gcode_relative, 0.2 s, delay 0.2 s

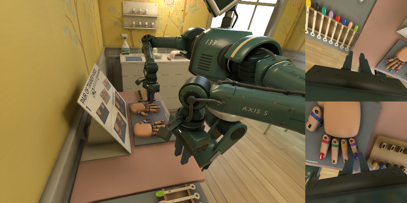R 315 -154 39, -1 -1 -100, 44 -90 1, 19. L 335 365 144, 0 -1 -100, 22 -97 1, 21. Base. Camera 495 621 488, -21 -84 -50, -97 22 4

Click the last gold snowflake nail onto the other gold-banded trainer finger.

T1 G91 G1 X0.2 Y-38.1 Z1.5 A0.0 B-0.1 C-15.1 S15.6
